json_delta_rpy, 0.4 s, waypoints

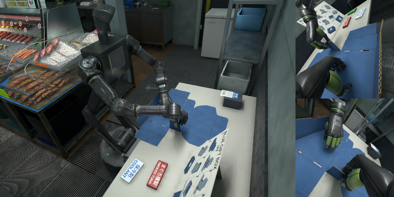R 577 -110 63, 0 1 -100, -2 100 1, 7, tips 15 28 125, 21 51 126, 4 50 126, -12 51 122, -28 53 109. L 437 3 17, 0 0 -100, -68 73 0, 53, tips 15 -16 123, 21 -84 125, 4 -83 125, -13 -85 122, -27 -87 110. Base. Camera 849 -871 870, -42 68 -60, 88 48 -7

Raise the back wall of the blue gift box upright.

{"right": {"position": {"x": 0.3, "y": 0.2, "z": -0.2}, "grip": 0.17, "thumb": {"thumb_x": 0.0, "thumb_y": 3.1, "thumb_z": -0.1}, "index": {"index_x": -0.1, "index_y": 11.3, "index_z": 0.0}, "middle": {"middle_x": 0.0, "middle_y": 12.1, "middle_z": 0.0}, "ring": {"ring_x": -0.1, "ring_y": 11.9, "ring_z": 0.0}, "little": {"little_x": 0.5, "little_y": 10.6, "little_z": 0.0}}, "left": {"position": {"x": -3.2, "y": 4.3, "z": -13.9}, "rotation": {"roll": 0.7, "pitch": 0.4, "yaw": 0.2}, "grip": 0.61, "thumb": {"thumb_x": 0.1, "thumb_y": 5.7, "thumb_z": 0.9}, "index": {"index_x": -0.2, "index_y": 1.7, "index_z": 0.2}, "middle": {"middle_x": 0.0, "middle_y": -1.0, "middle_z": 0.2}, "ring": {"ring_x": 0.0, "ring_y": -0.2, "ring_z": 0.0}, "little": {"little_x": 0.1, "little_y": 0.0, "little_z": 0.0}}}
